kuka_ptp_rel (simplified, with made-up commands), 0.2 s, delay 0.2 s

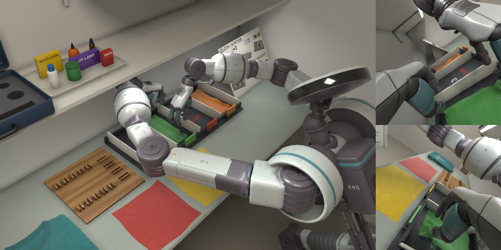R joints 119 31 -78 91 105 -70 -35, 750 40 122, 0 -3 -100, -3 100 -3, 26, tips 21 35 153, 30 81 155, 6 81 155. L joints 118 26 -75 58 121 -70 -64, 924 40 124, 4 -21 -98, -3 98 -22, 26, tips 22 -35 153, 30 -81 154, 5 -82 154. Torso joints 309. Base. Camera -142 965 1131, 53 -57 -63, -72 -69 2

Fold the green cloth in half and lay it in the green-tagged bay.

L: PTP_REL {A1 0.13, A2 -0.22, A3 -0.09, A4 -0.33, A5 -0.05, A6 -0.36, A7 0.00}
L: GRIP(26.3)
